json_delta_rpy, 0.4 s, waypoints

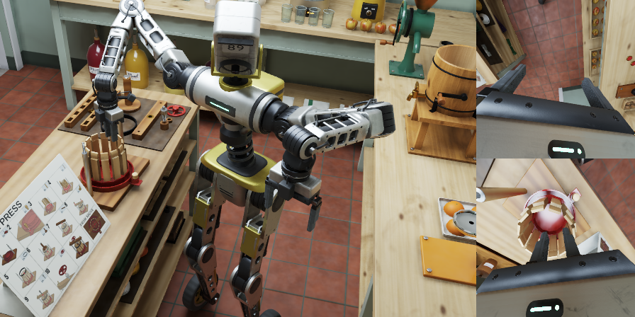R 233 -382 213, 0 1 -100, 14 99 1, 28. L 366 424 427, 0 0 -100, 0 100 0, 110. Base. Camera 1197 857 1273, -65 -47 -60, -61 79 5

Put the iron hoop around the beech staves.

{"right": {"position": {"x": -4.2, "y": -16.7, "z": 0.0}, "rotation": {"roll": 0.0, "pitch": 0.0, "yaw": -0.5}, "grip": 0.18}, "left": {"position": {"x": -0.2, "y": -0.1, "z": 0.0}}}
